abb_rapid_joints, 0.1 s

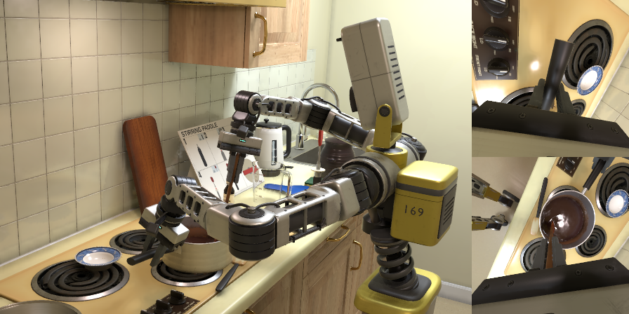R joints 107 -2 -83 75 -75 87 -56, 413 128 242, 5 22 -98, 70 69 19, 9. L joints 67 80 -68 109 -108 71 122, 465 402 93, 41 4 -91, 91 2 42, 23. Torso joints 466. Base. Camera -375 1341 673, 52 -81 -25, -83 -55 4
T_ROB_R: MoveAbsJ [107.4,-2.2,-83.4,75.0,-74.9,87.1,-55.8], vmax, fine, tool0;
T_ROB_R: g_MoveTo 8.7;
T_ROB_L: MoveAbsJ [66.9,80.2,-67.7,109.2,-107.9,70.6,122.1], vmax, fine, tool0;
T_ROB_L: g_MoveTo 22.9;
Set_torso [465.7];
Set_base [0.0,0.0,0.0];

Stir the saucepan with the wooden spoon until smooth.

T_ROB_R: MoveAbsJ [106.9,-5.0,-82.5,73.7,-74.2,86.0,-54.4], vmax, fine, tool0;
T_ROB_R: g_MoveTo 0.0;
T_ROB_L: MoveAbsJ [66.9,80.2,-67.7,109.2,-108.0,70.6,122.4], vmax, fine, tool0;
T_ROB_L: g_MoveTo 17.3;
Set_base [-0.1,0.0,0.0];
